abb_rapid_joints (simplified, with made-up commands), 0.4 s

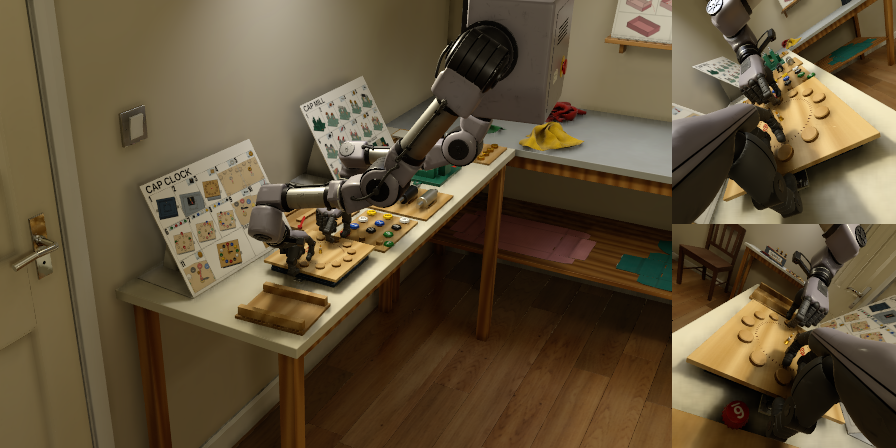R joints 14 -6 69 41 -77 -80, 461 -82 30, -4 18 -98, 27 95 16, 28, tips 15 17 108, 24 76 110, 5 43 72, -11 40 64, -27 38 57. L joints 28 -4 49 44 -83 -94, 482 94 31, -9 -16 -98, -2 99 -16, 28, tips 16 -17 109, 24 -76 110, 5 -43 72, -11 -41 64, -27 -38 57. Torso joints 696. Base. Camera -322 1805 1037, 35 -84 -42, -92 -38 0
T_ROB_R: MoveAbsJ [14.4,-5.6,69.2,41.1,-76.6,-79.6], v10, fine, tool0;
T_ROB_R: g_MoveTo 27.8;
T_ROB_R: Set_thumb [15.3,16.8,108.3];
T_ROB_R: Set_index [23.6,76.3,109.9];
T_ROB_R: Set_middle [5.0,43.0,72.0];
T_ROB_R: Set_ring [-11.3,40.2,64.2];
T_ROB_R: Set_little [-27.2,38.3,57.2];
T_ROB_L: MoveAbsJ [27.8,-3.8,49.2,43.7,-82.6,-94.1], v10, fine, tool0;
T_ROB_L: g_MoveTo 27.7;
T_ROB_L: Set_thumb [15.8,-16.8,108.5];
T_ROB_L: Set_index [23.6,-76.0,109.9];
T_ROB_L: Set_middle [5.0,-43.1,72.0];
T_ROB_L: Set_ring [-11.4,-40.8,63.7];
T_ROB_L: Set_little [-27.3,-38.4,57.3];
Set_torso [695.5];
Set_base [0.0,0.0,0.0];

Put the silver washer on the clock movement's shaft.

T_ROB_R: MoveAbsJ [14.1,-5.8,70.1,40.9,-77.0,-79.1], v10, fine, tool0;
T_ROB_R: g_MoveTo 28.3;
T_ROB_R: Set_thumb [15.5,16.9,108.3];
T_ROB_R: Set_index [24.2,76.7,109.8];
T_ROB_R: Set_middle [5.0,43.4,74.3];
T_ROB_R: Set_ring [-11.4,40.2,66.2];
T_ROB_R: Set_little [-27.3,37.5,59.0];
T_ROB_L: MoveAbsJ [27.2,-3.7,50.7,43.7,-83.4,-93.5], v20, fine, tool0;
T_ROB_L: g_MoveTo 27.6;
T_ROB_L: Set_thumb [15.9,-17.5,108.4];
T_ROB_L: Set_index [24.1,-76.0,109.9];
T_ROB_L: Set_middle [5.0,-43.1,74.0];
T_ROB_L: Set_ring [-11.5,-40.3,65.6];
T_ROB_L: Set_little [-27.3,-37.7,59.1];
Set_base [0.0,0.1,0.0];
